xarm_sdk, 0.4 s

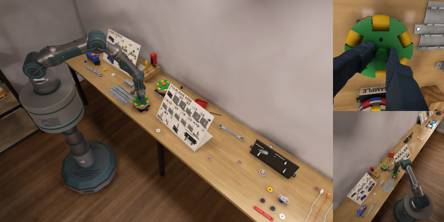R 86 -595 909, 15 5 -99, 92 37 15, 26. Base. Camera -1184 -636 2235, 64 -8 -77, -15 -99 -1
arm.set_servo_cartesian([85.7, -594.8, 908.5, 171.1, 0.3, 111.9])
arm.set_gripper_position(242)
base.move(0.0, 0.0, 0.0)

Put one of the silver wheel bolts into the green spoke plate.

arm.set_servo_cartesian([141.3, -578.9, 932.0, 173.0, 0.3, 125.5])
arm.set_gripper_position(148)
